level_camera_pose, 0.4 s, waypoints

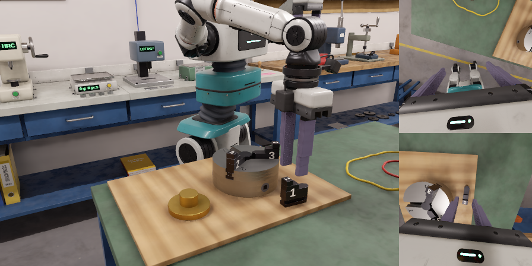R 188 289 607, 0 100 1, 35 1 -94, 41. L 335 101 1060, 0 100 0, -63 0 -78, 128. Base. Camera 394, -1 33 94, 100 3 0
R547572402500600501535501406041 L584525515500600500437500422128 B500500500

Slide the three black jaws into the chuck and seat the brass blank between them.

R547584402500600500536500407041
